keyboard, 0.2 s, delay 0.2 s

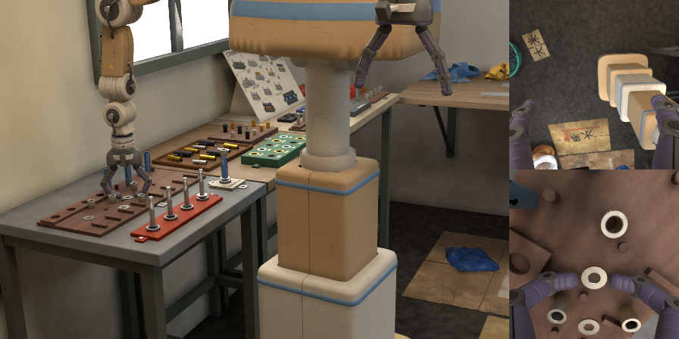R -361 642 1801, 0 100 0, 100 0 8, 31, tips 0 -24 130, 0 24 130. L 231 226 1148, 0 100 0, -84 0 54, 126, tips 0 75 146, 0 -74 147. Base. Camera 641, -1 30 95, 100 3 0

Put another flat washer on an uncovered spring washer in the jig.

R> x11 thumb 0 3 0 index 0 -3 0
